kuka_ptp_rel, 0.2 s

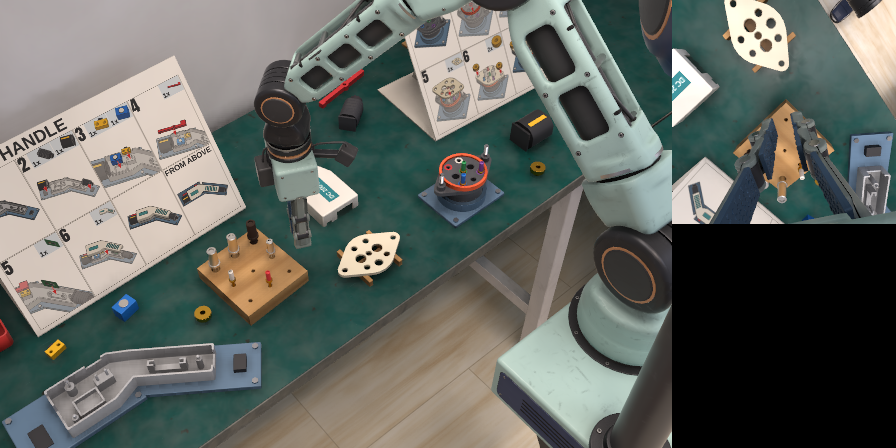R joints 1 41 29 101 -27 45 -24, 500 180 132, 0 0 -100, -91 40 0, 21. Torso joints 380. Base. Camera -213 609 1116, 53 -37 -76, -62 -79 -4

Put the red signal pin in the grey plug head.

PTP_REL {A1 -5.21, A2 3.25, A3 -0.60, A4 -5.31, A5 -0.27, A6 2.03, A7 3.21}
